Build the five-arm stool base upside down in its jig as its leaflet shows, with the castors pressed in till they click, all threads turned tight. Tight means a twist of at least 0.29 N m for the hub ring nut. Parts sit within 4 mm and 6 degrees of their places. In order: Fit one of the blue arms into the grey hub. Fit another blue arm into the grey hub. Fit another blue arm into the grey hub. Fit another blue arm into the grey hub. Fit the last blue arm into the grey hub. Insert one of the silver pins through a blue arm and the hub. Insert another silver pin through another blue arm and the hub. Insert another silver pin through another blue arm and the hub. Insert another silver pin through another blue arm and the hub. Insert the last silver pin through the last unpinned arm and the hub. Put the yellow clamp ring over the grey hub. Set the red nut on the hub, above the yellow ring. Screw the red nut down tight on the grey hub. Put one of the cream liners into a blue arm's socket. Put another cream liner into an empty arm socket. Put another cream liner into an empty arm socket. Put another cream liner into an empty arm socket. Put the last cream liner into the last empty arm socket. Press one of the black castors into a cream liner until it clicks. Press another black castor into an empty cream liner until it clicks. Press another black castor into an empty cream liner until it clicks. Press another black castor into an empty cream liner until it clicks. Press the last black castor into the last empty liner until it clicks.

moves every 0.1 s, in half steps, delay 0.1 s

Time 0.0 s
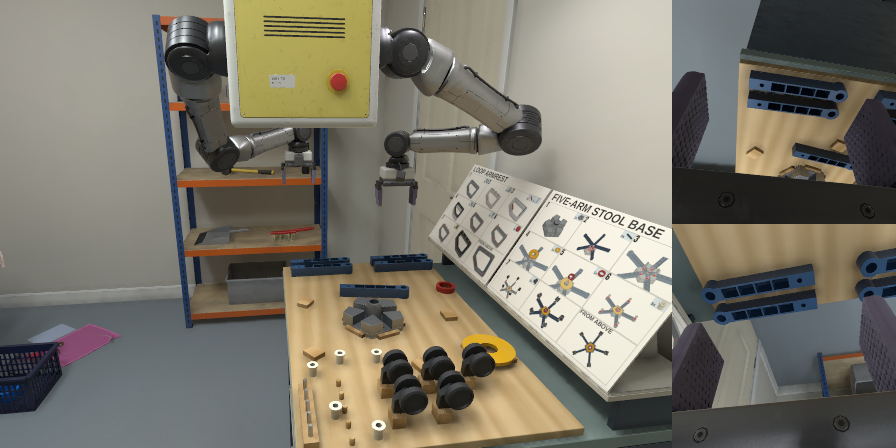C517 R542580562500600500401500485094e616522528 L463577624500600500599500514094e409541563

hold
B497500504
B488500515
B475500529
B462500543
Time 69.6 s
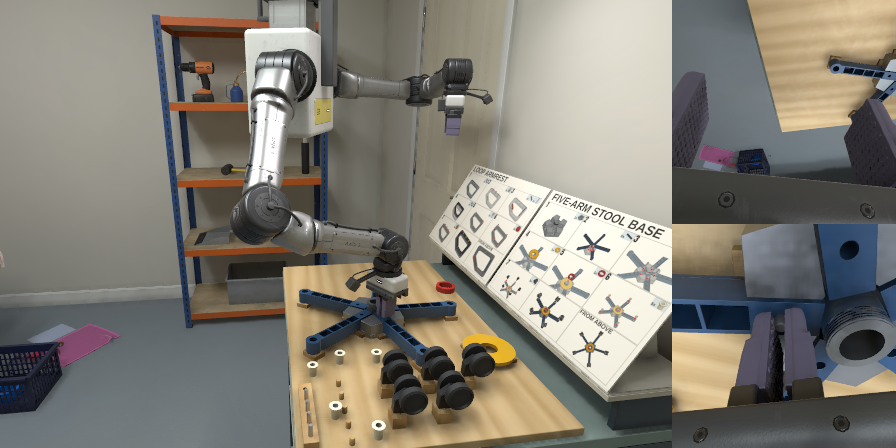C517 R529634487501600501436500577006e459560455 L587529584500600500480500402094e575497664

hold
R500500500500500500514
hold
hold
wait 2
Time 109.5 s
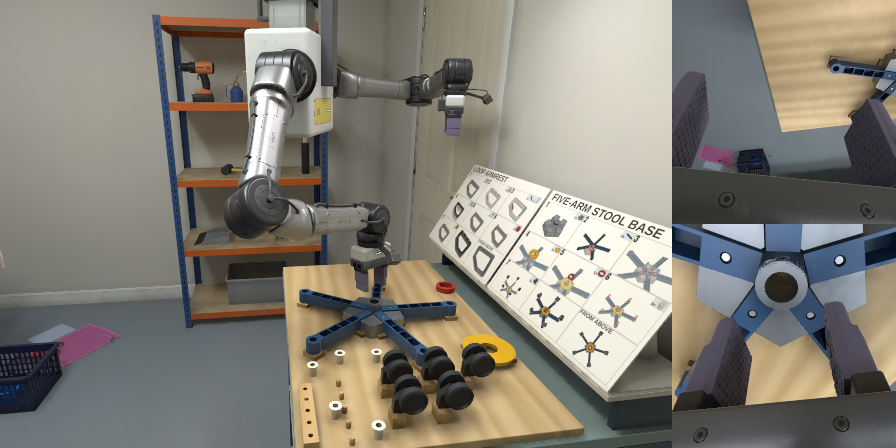C517 R526618496507599492424500435052e463555449 L587529584500600500480500402094e575497664

R605504455482478483500
R608512456482478481500
R608518456484478480500
R605520455484476480500
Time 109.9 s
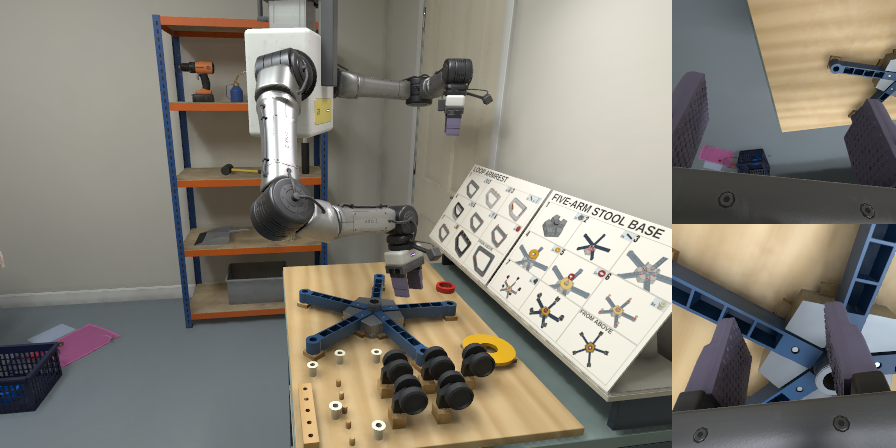C517 R549620487522596481436500423052e475556451 L587529584500600500480500402094e575497664

R606520457484476477500
R605522458486478476500
R603524459487478477500
R605524458489478476500e547510526
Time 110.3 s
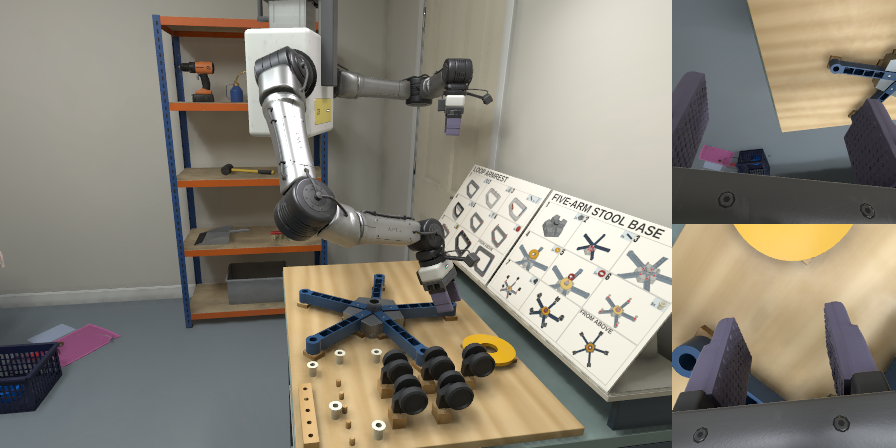C517 R572624477540588476450500413052e486557455 L587529584500600500480500402094e575497664

R596522464490480478500e545510530
R576522470492484481500
R550522481497488488500
R520524491498494494500
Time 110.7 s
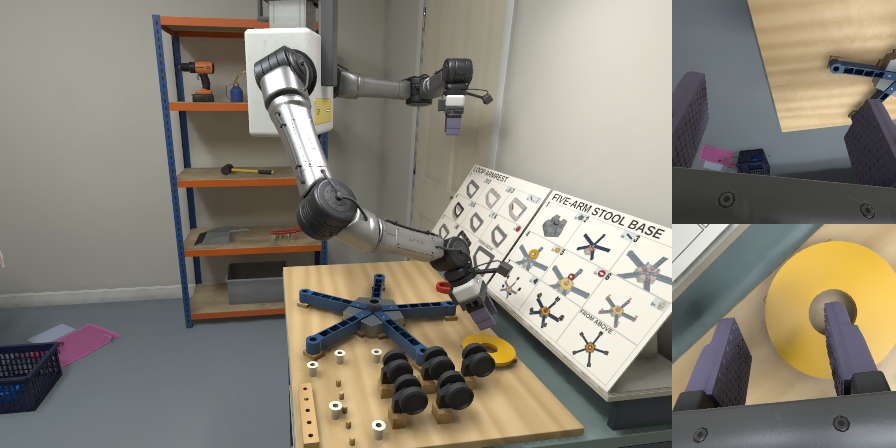C517 R591629469556580477462500407052e495558460 L587529584500600500480500402094e575497664

R503520501
hold
hold
hold
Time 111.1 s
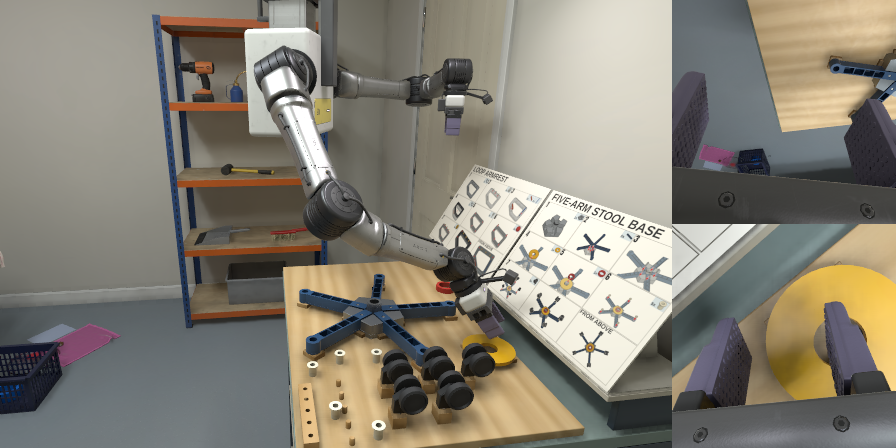C517 R593632469557579478464500407052e495559462 L587529584500600500480500402094e575497664

hold
R500512500
R500524500
R500528500
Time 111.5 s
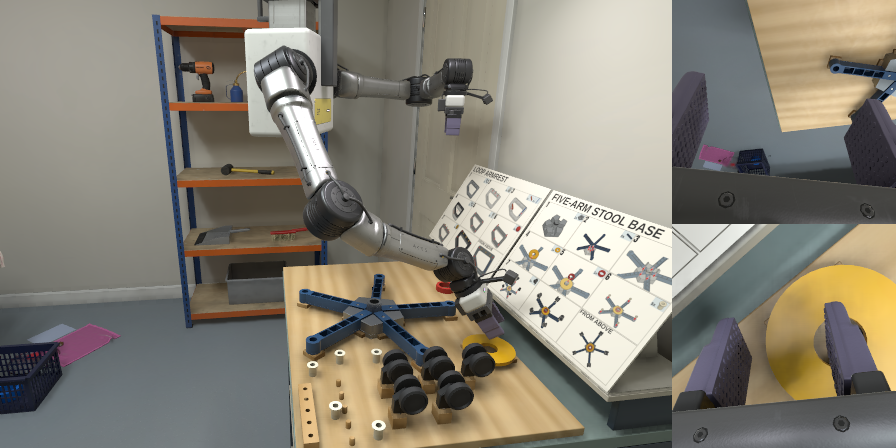C517 R593634469557579478464500407052e496560463 L587529584500600500480500402094e575497664

R500526500
R500516500
hold
hold
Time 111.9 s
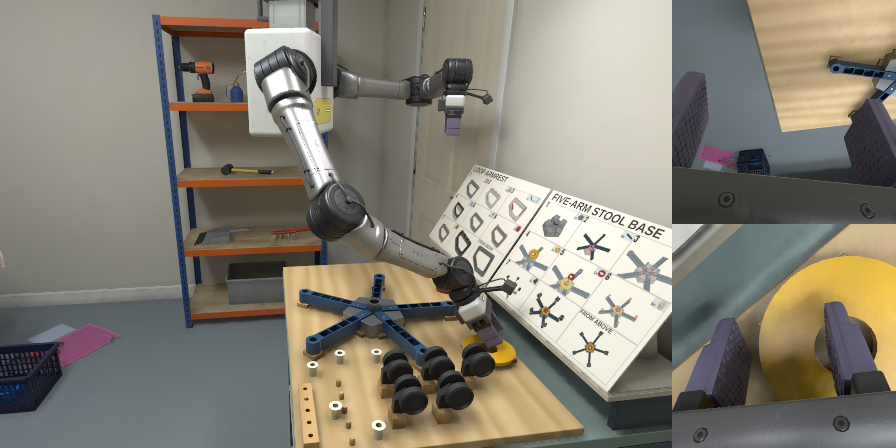C517 R593638469557579478464500407052e497561465 L587529584500600500480500402094e575497664

hold
hold
R500500500500500500460
R500500500500500500460
R500500500500500500460
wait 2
R500500500500500500460
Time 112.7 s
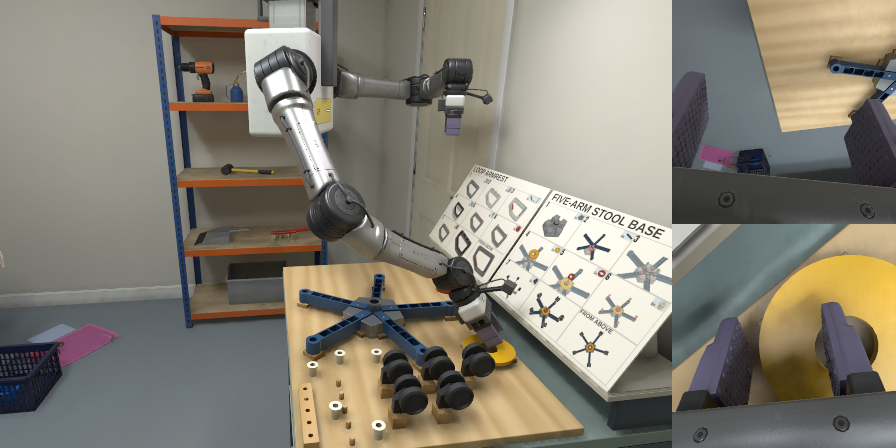C517 R593638469557579478464500407039e497561465 L587529584500600500480500402094e575497664

R500500500500500500465
hold
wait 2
R500496500
R498486501
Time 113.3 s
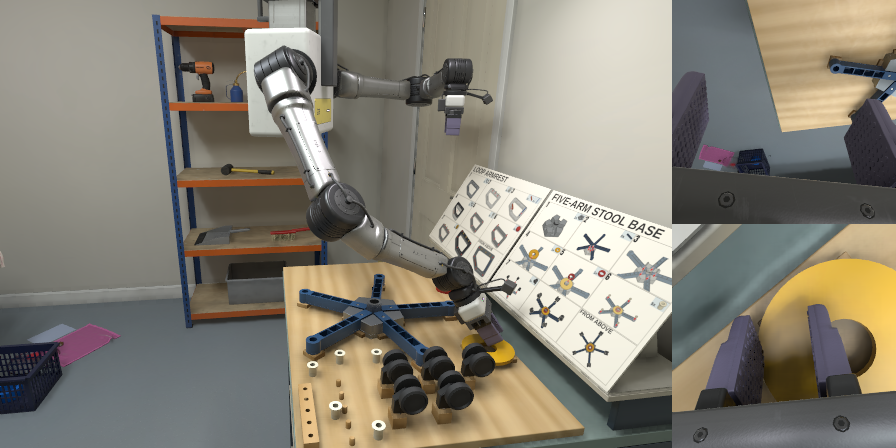C517 R592638469557579478464500407033e497561465 L587529584500600500480500402094e575497664

R491474504
R465466519
R436466534499500498500
R417470544
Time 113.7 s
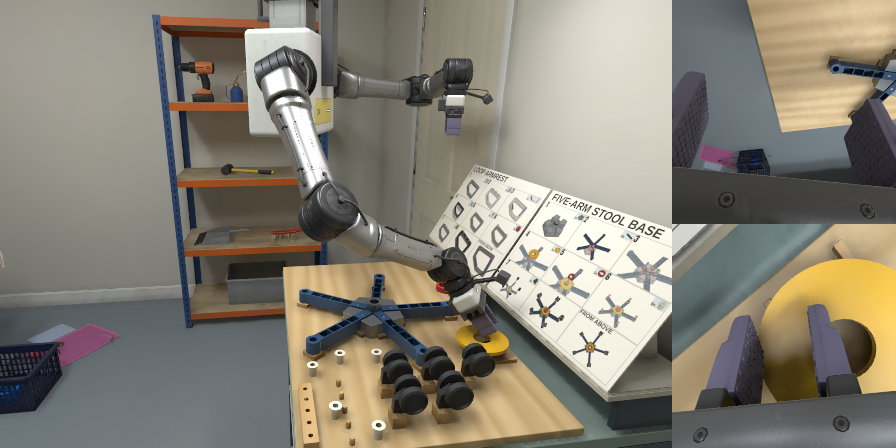C517 R585632473558579477464500407033e489560460 L587529584500600500480500402094e575497664

R412474548499500496500
R412474548
R410476549499500498500e430504489
R412478548499500498500
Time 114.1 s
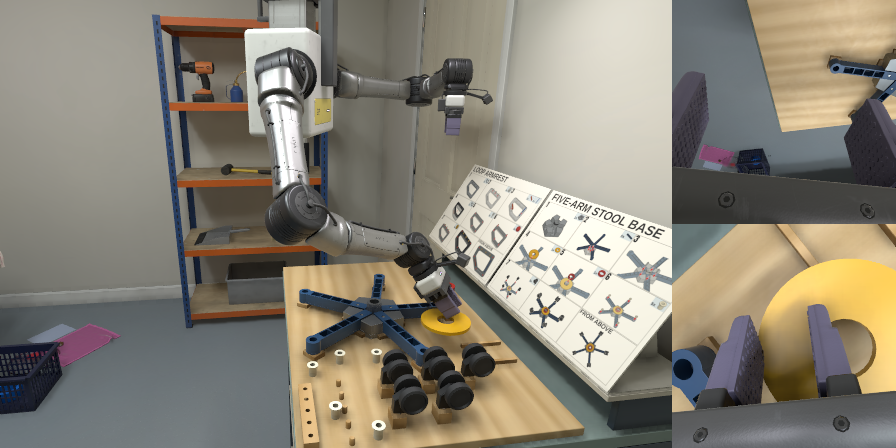C517 R565626484559577477464500407033e473560455 L587529584500600500480500402094e575497664

R413480549498500497500
R410480549498500497500
R410480549
R410482549499500498500
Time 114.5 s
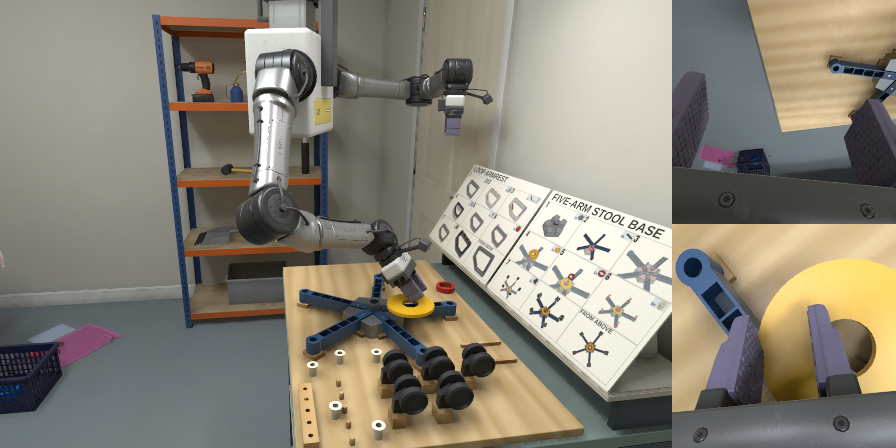C517 R546621495561576476464500407033e459560454 L587529584500600500480500402094e575497664

R413486547498500497500
R428494539
R447504529
R472512516
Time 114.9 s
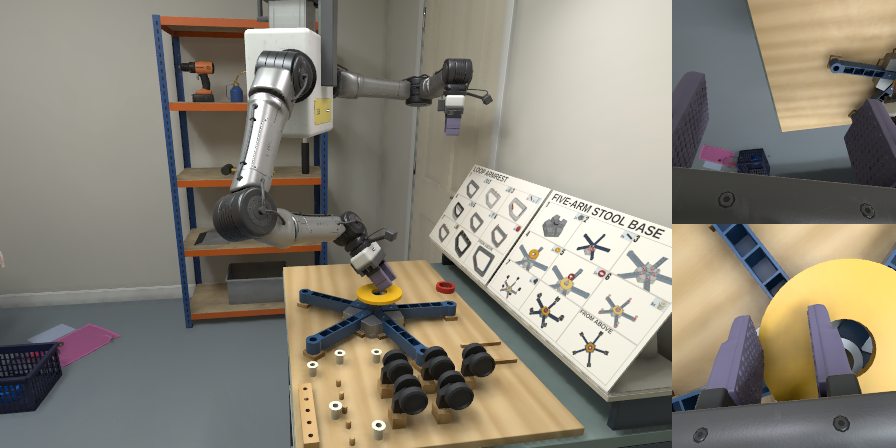C517 R530620503562575475464500407033e450560456 L587529584500600500480500402094e575497664

R492516506
R500512500
R502504499500500500500
hold
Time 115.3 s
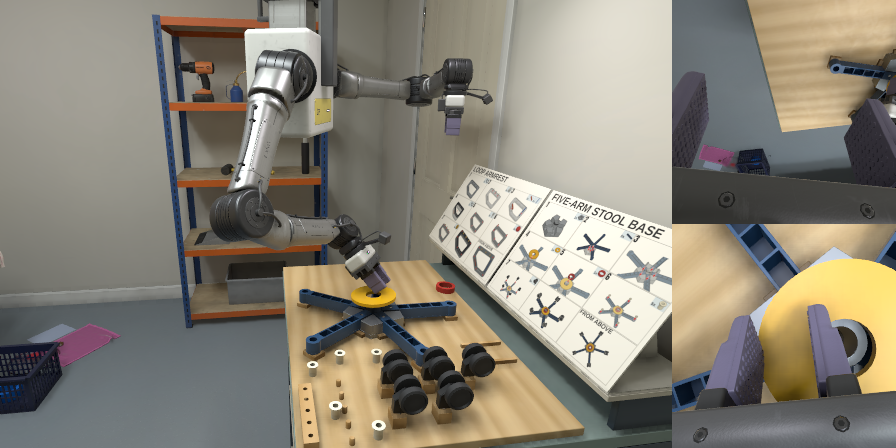C517 R529622504562575476464500407033e449561457 L587529584500600500480500402094e575497664

hold
R501506497499500498500
R501512497
R501512497
R502508499
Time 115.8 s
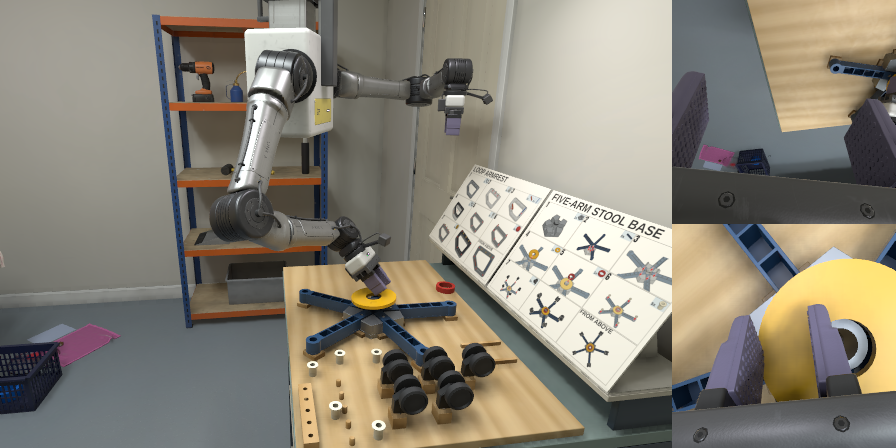C517 R529624503563574476464500407033e449561458 L587529584500600500480500402094e575497664

R502506499499500503500
R500504500501500504500
R502504499503500508500
R502504499504500509500
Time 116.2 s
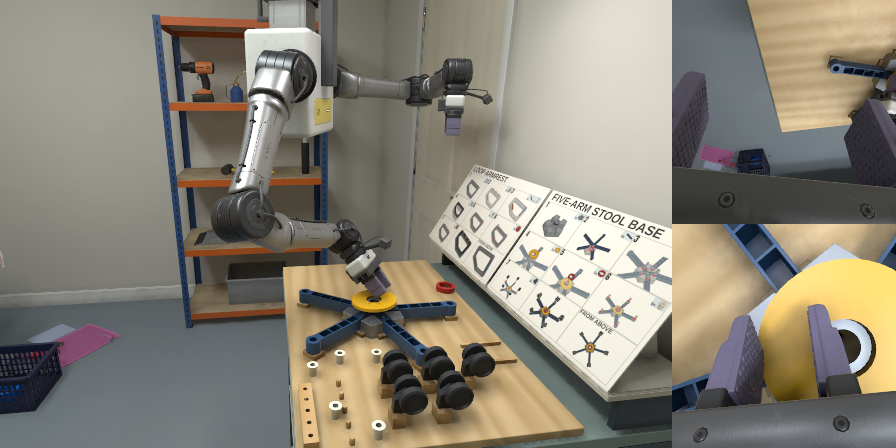C517 R529626503561576476464500407033e450562458 L587529584500600500480500402094e575497664

R502502499503500508500
hold
hold
R500502500500500500537
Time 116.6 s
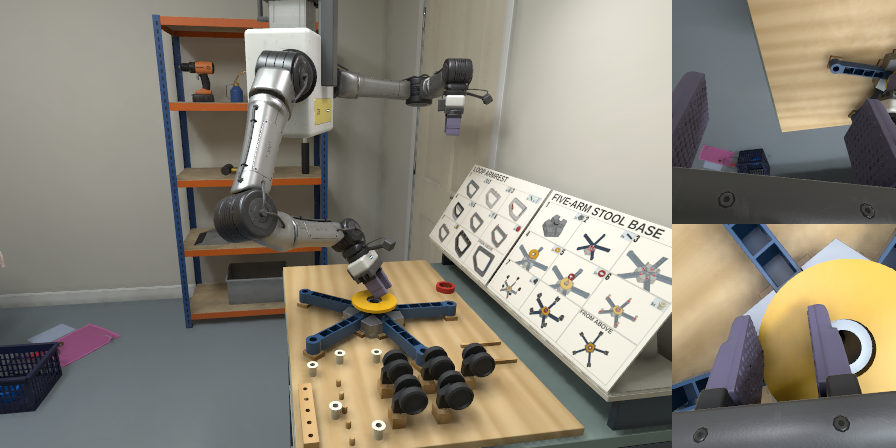C517 R529626503558579478464500407033e451561457 L587529584500600500480500402094e575497664

hold
hold
hold
hold
hold
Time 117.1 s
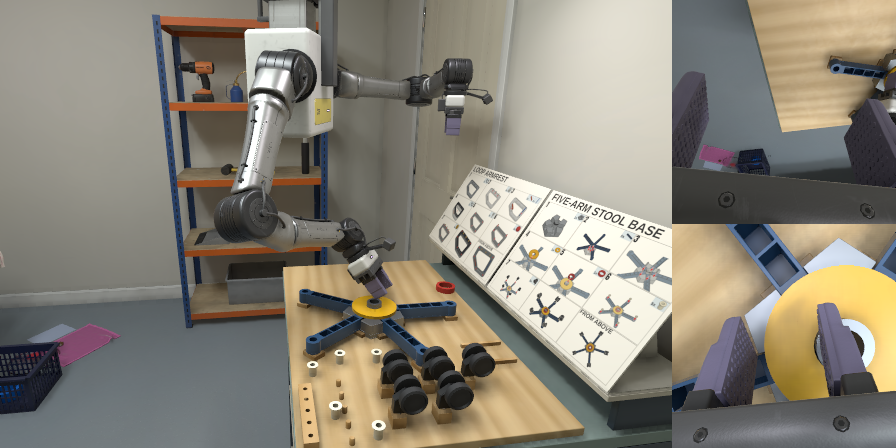C517 R530626504558579478464500407053e451562457 L587529585500600500480500402094e575497664

hold
hold
R498498497
R499486498
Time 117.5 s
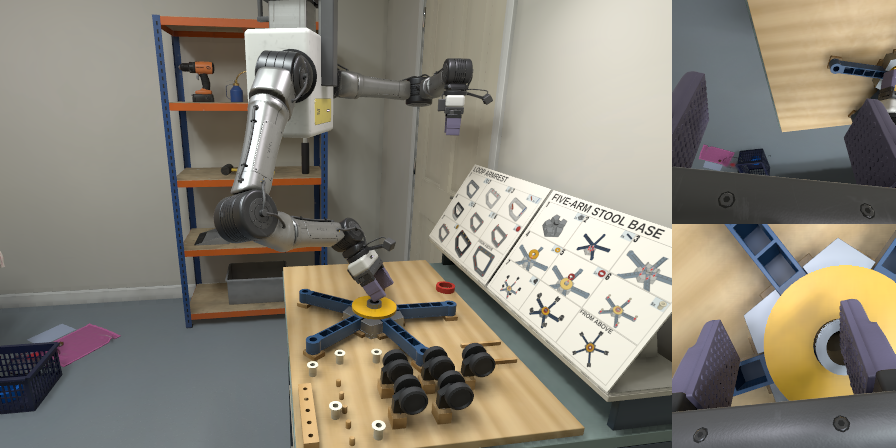C517 R529626503557579477464500407069e451561457 L587529584500600500480500402094e575497664

R506476506500496500500
R536480529501484502500
R565492553502472503500
R582502568501464504500
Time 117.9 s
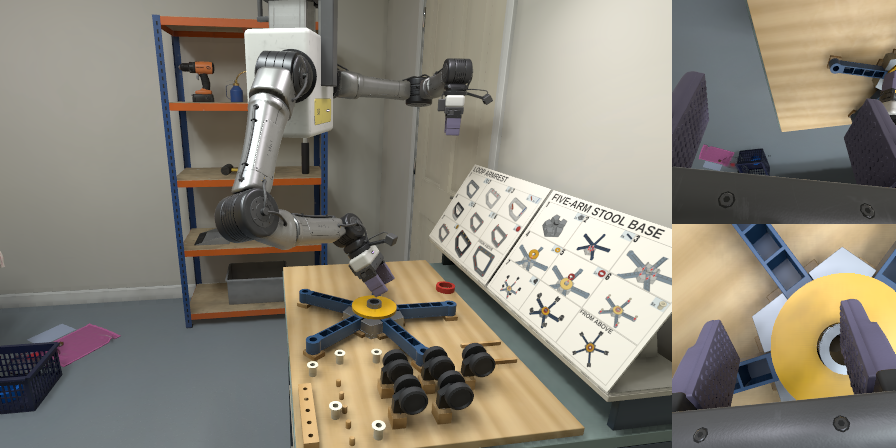C517 R534622507558579482471500404070e457563458 L586529584500600500480500402094e575497664

R584508571501460504500
R584510571501460504500
R586512570501460504500
R584512571502460506500
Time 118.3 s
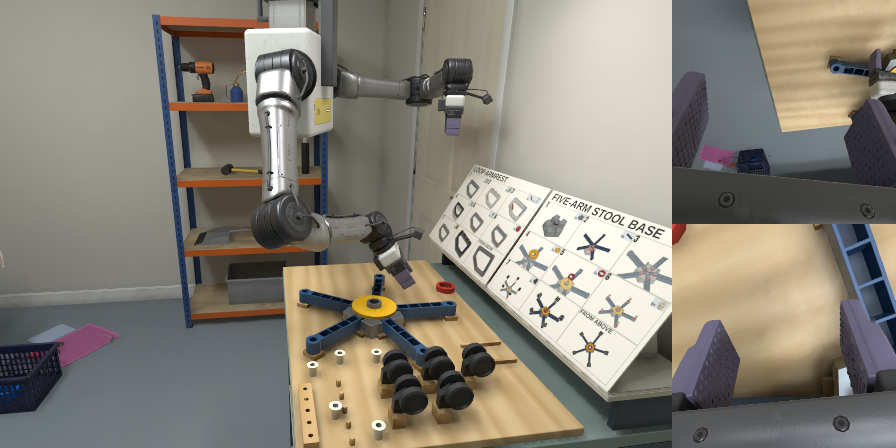C517 R553624522558581500500499400070e476566464 L587529584500600500480500402094e575497664

R583514569500460507500e593502538
R583516569499460506500
R578518568499462506500
R566518554501470504500
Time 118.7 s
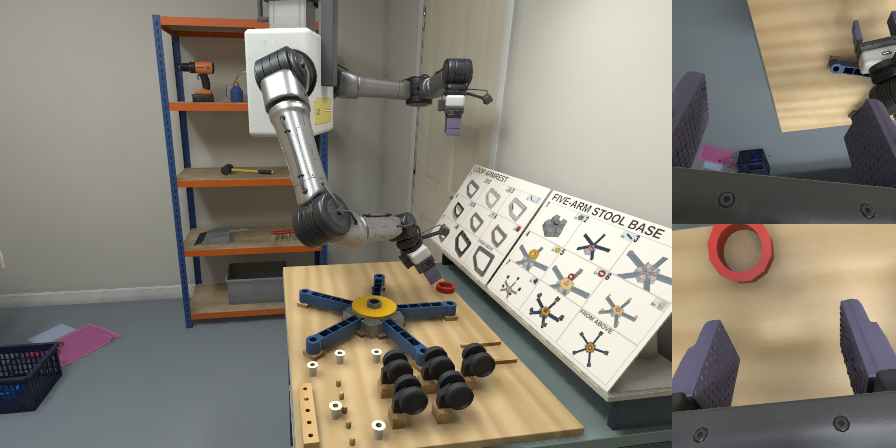C517 R571628538552584516530500405070e497566473 L587529584500600500480500402094e575497664

R549520540499478503500
R527522523498486501500
R514520510
hold
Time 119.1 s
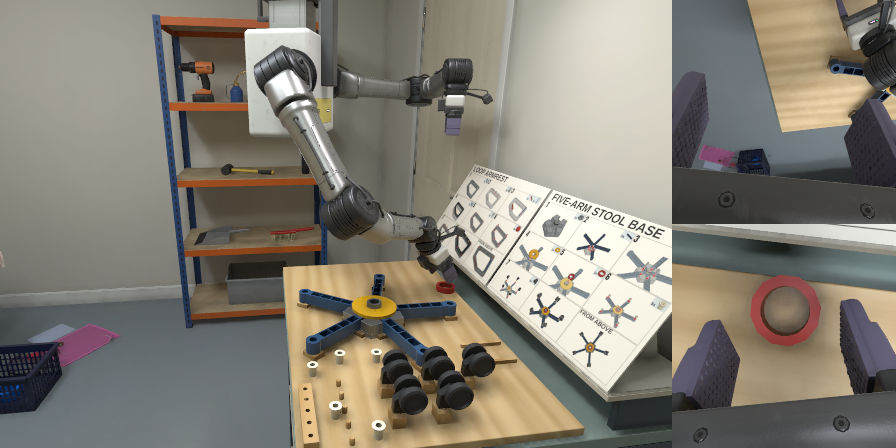C517 R581632545548585523544500410070e506564479 L587529584500600500480500402094e575497664

hold
R500500500
hold
hold
R500500500500504500500
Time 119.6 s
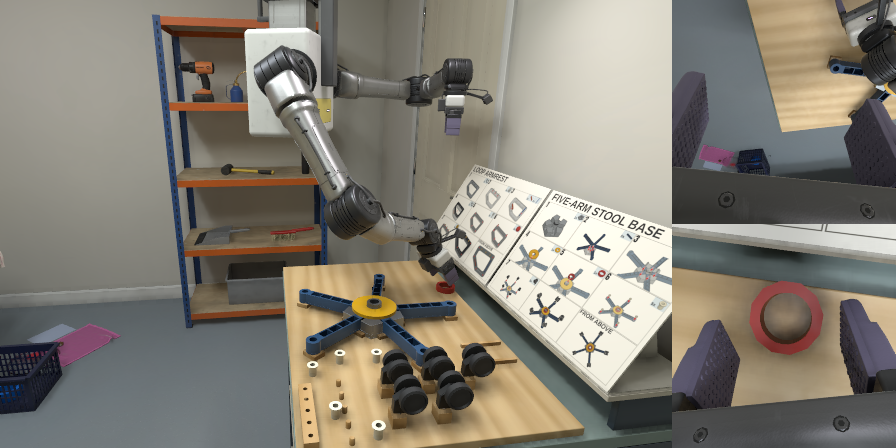C517 R581633545548585523543500410070e506565479 L587529584500600500480500402094e575497664

R500502500500510500500
R499502503501518502500
R499502503500524500500
R501502502500528500500
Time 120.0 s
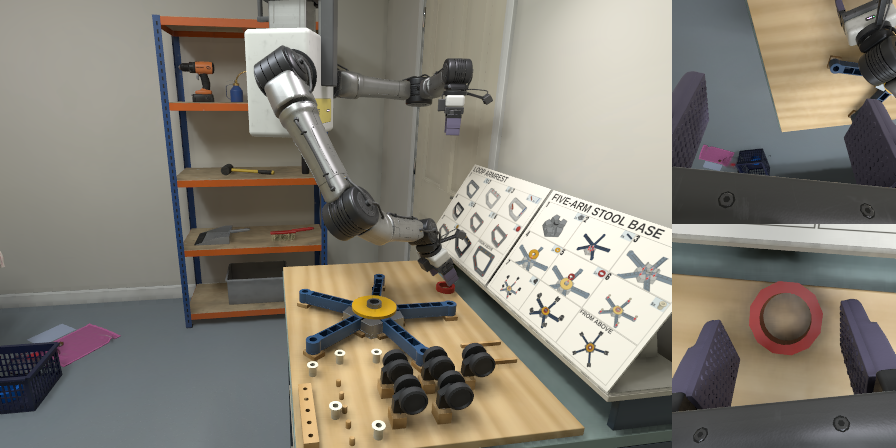C517 R581633546549585518534500406070e504567482 L587529584500600500480500402094e575497664

R501506502500528500500
R506510501500522500500
R509518503500514500500
R515524504
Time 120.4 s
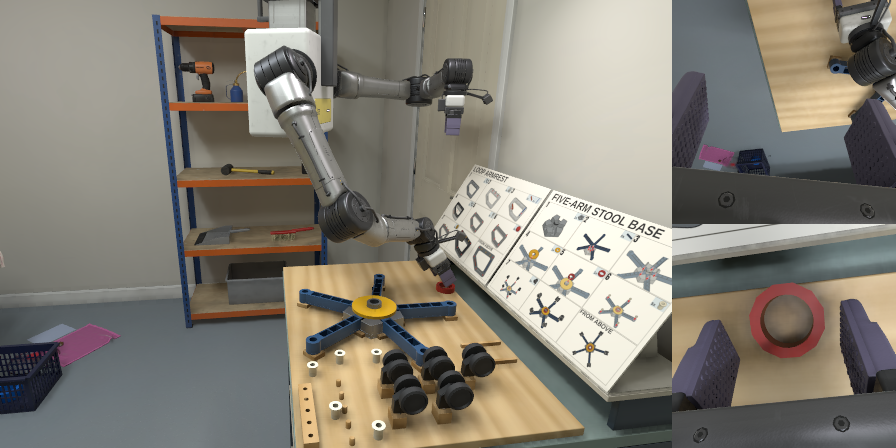C517 R582635546552585509517500401070e503570488 L587529584500600500480500402094e575497664

R517528503500502500500
R516524502
R513520501
hold
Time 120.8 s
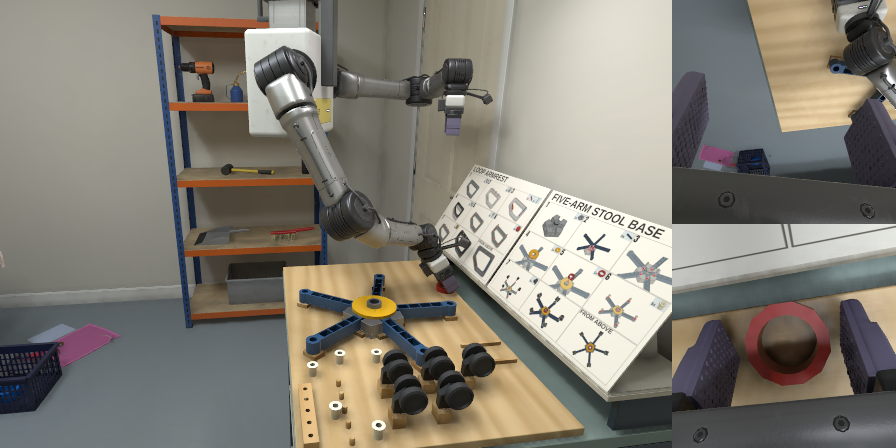C517 R585641547552585508515500401070e505570492 L587529584500600500480500402094e575497664

R503502501
hold
hold
R500500500500500500460
R500500500500500500460
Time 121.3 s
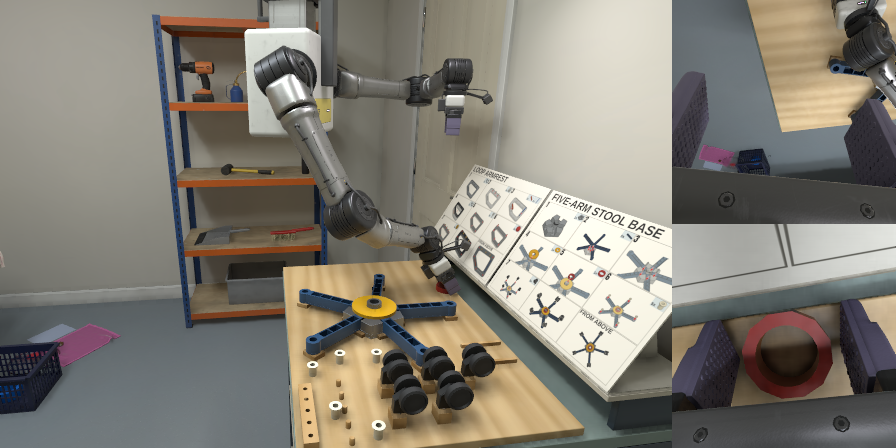C517 R586641547552585508515500401070e505570493 L587529584500600500480500402094e575497664

R500500500500500500460
R500500500500500500460
R500500500500500500460
R500500500500500500490
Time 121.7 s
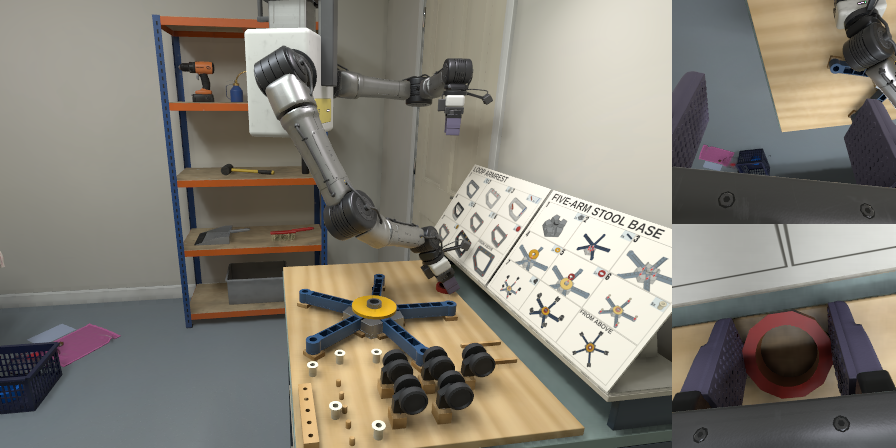C517 R586641547552585508515500401055e505570493 L587529584500600500480500402094e575497664

R500500500500500500490
R500500500500500500490
R497498499
R492488498
R485476496e483504482
R474464491499498498500
R462458480499496498500
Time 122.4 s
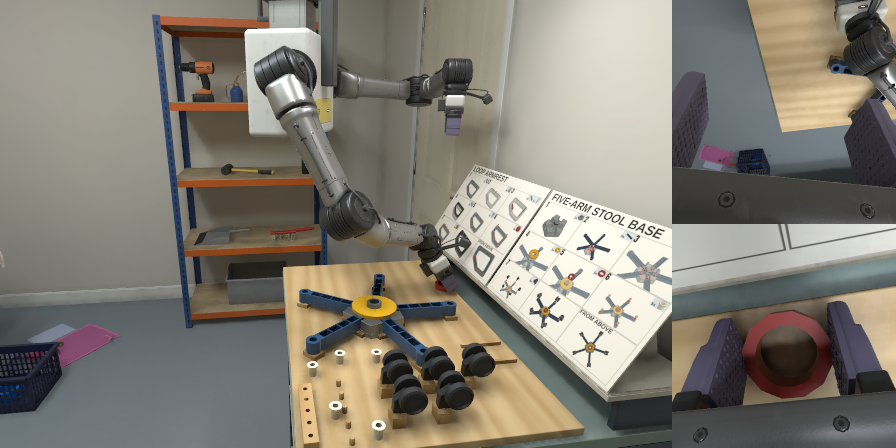C517 R583638546552585508515500401055e502571488 L587529584500600500480500402094e575497664

R446462459502494499500
R433470444502490499500
R425476435501488497500
R425480435501488497500
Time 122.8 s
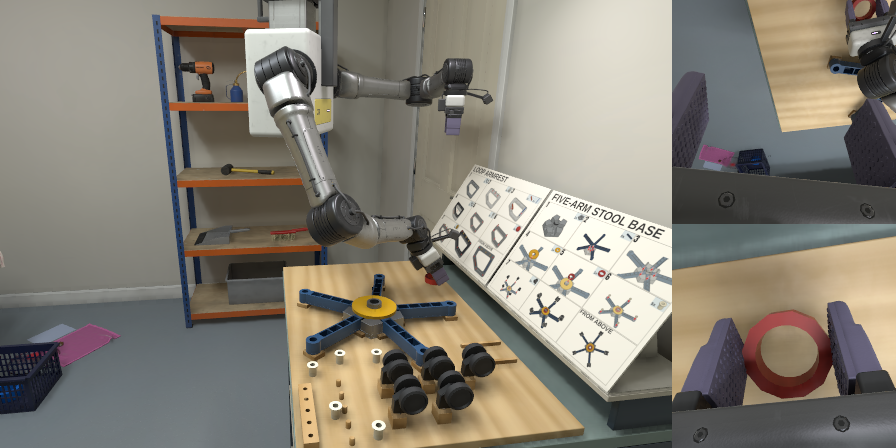C517 R571630537553584512521500402055e491567471 L587529584500600500480500402094e575497664

R425482435501488497500
R423482433501486497500
R423484433502486499500
R426484434502488499500
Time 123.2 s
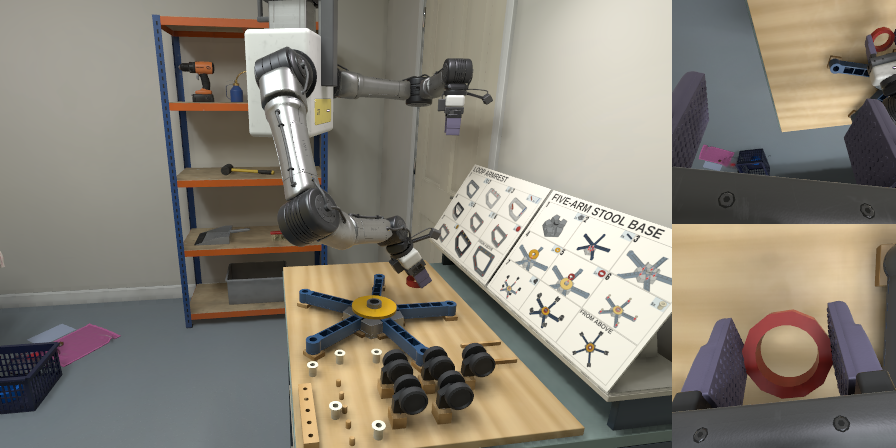C517 R554626522553583517531500405055e478558454 L587529584500600500480500402094e575497664

R425484435501488497500e433446437
R422484435501488497500e432442442
R423486433501488497500
R430488436501488497500
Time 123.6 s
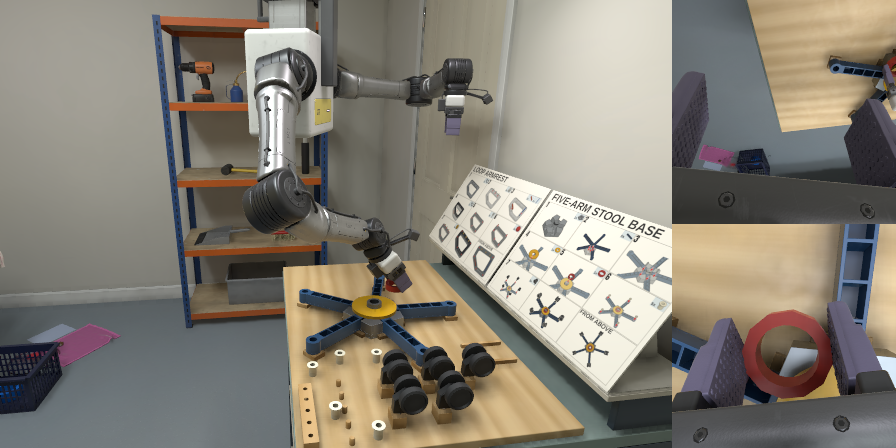C517 R537622508553582522539500408055e464545441 L587529584500600500480500402094e575497664

R441494448502490499500
R453502462502492499500
R477510480
R494516494
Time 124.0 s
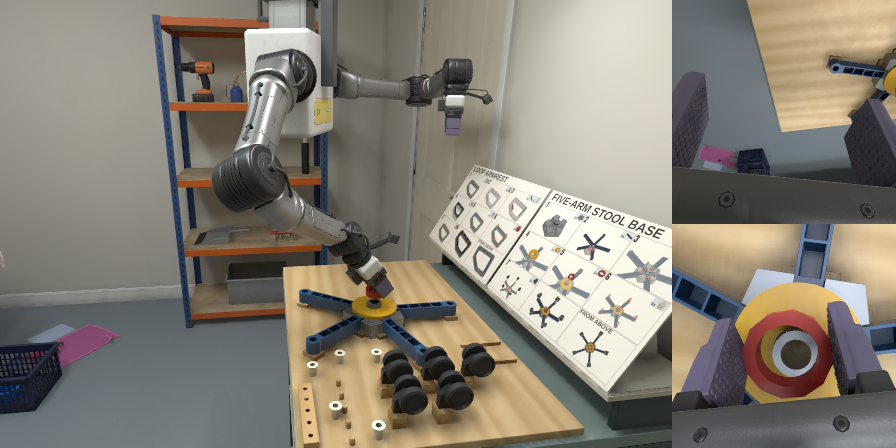C517 R525621498552581527545500411055e457536435 L587529584500600500480500402094e575497664

R501512502
hold
hold
hold
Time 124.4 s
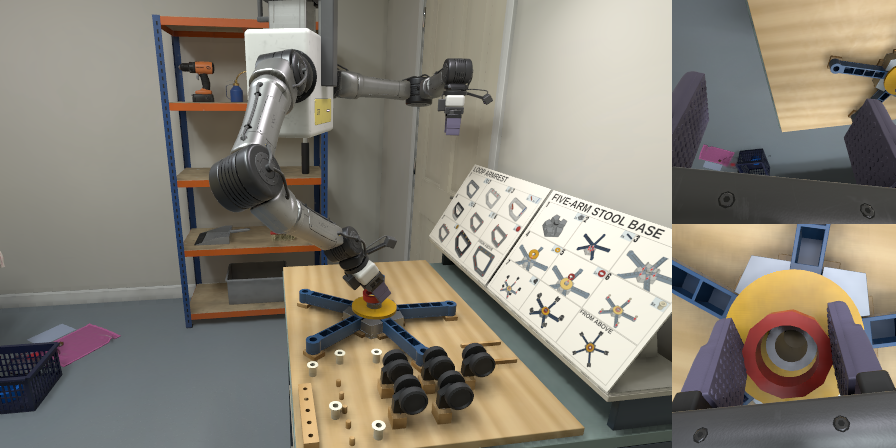C517 R525623498552581527545500411055e457537436 L587529584500600500480500402094e575497664

R500508500
R500514500
R500512500
R503508501498500501500
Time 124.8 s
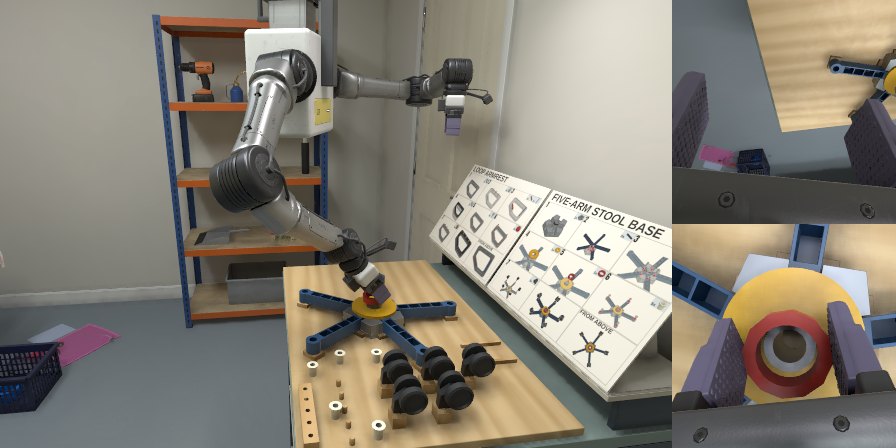C517 R525625498552581527545500411055e457539437 L587529584500600500480500402094e575497664

R503506501
R503506501498500504500
R500506500496500508500
R500506500494500509500
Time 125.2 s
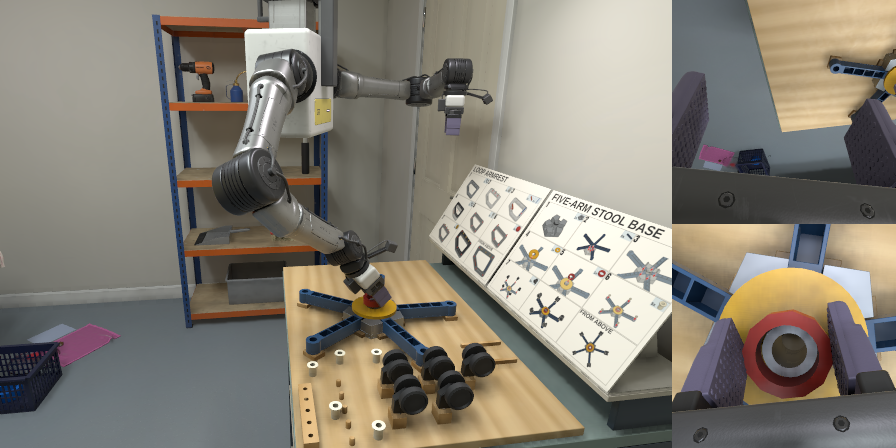C517 R525627498551582525545500411055e459539437 L587529584500600500480500402094e575497664

R500504500497500507500
R500502500497500502500
hold
hold
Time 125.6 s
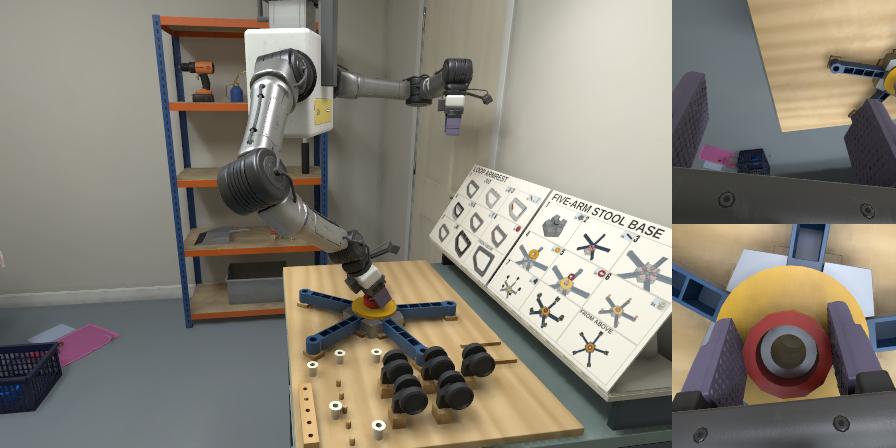C517 R525627498548584524545500411055e460539437 L587529584500600500480500402094e575497664

R500502500498500501513
hold
hold
hold
R500500500498500501500
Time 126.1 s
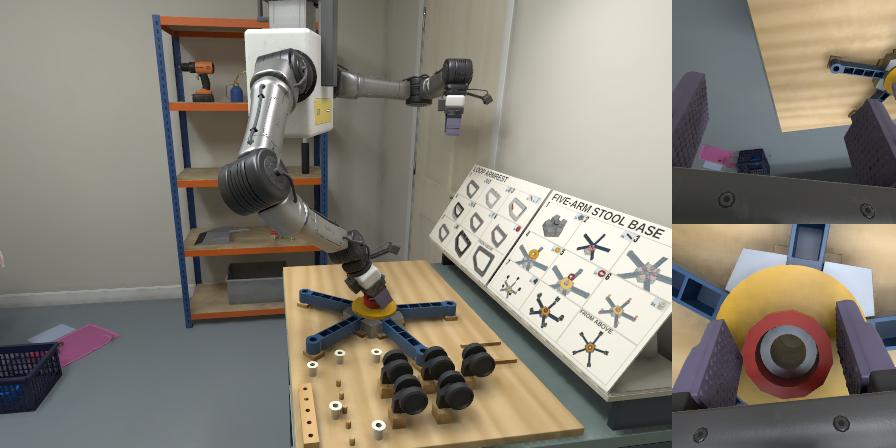C517 R525627498547585524545500411068e460539437 L587529584500600500480500402094e575497664

R500500500496500508500
R500500500491500516500
R499502498486502529500
R495506496480502542500
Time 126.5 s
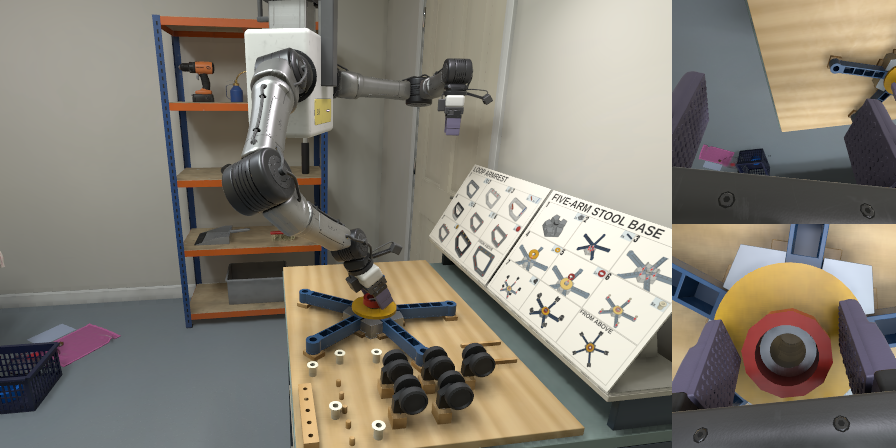C517 R525627497540590519545499411068e466539437 L587529584500600500480500402094e575497664

R492508496476500550500
R487508495475500548500
R487506495481500537500
R489504495490500524500
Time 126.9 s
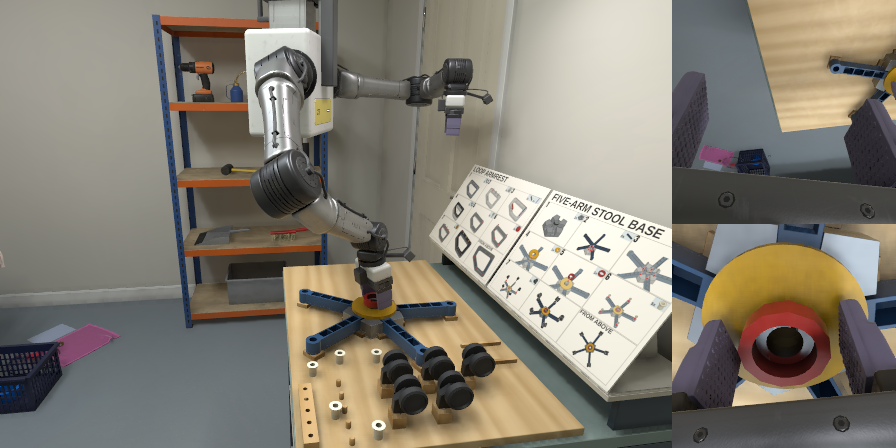C517 R523629497507600503545500411068e477541439 L587529584500600500480500402094e575497664

R496502498495500511500
hold
R500500500
hold
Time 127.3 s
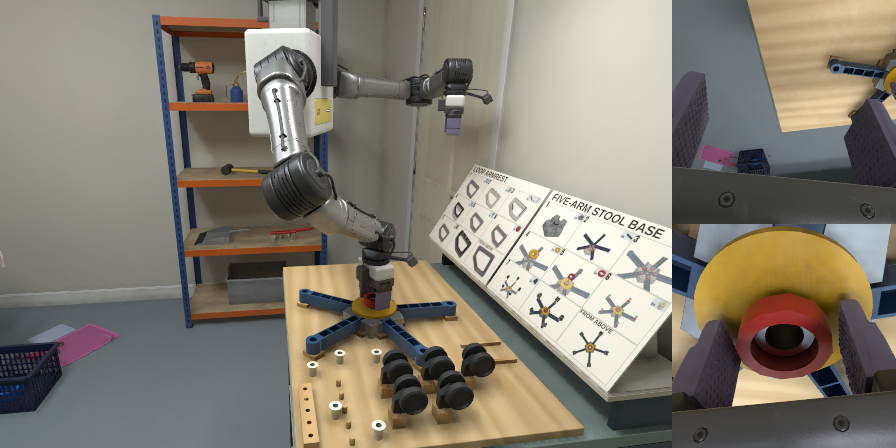C517 R522629496500600500545500411068e479542440 L587529584500600500480500402094e575497664

R500500500500500500460
R500500500500500500460
R500500500500500500460
hold
R500500500500500500460
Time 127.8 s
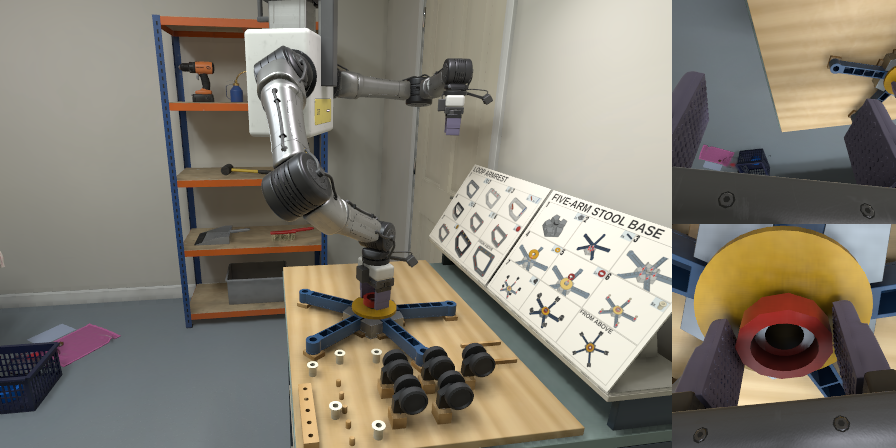C517 R522629496500600500545500411056e479542440 L587529584500600500480500402094e575497664

R500500500500500500490
R500500500500504500490
R500500500500522500490
R500500500500548500500
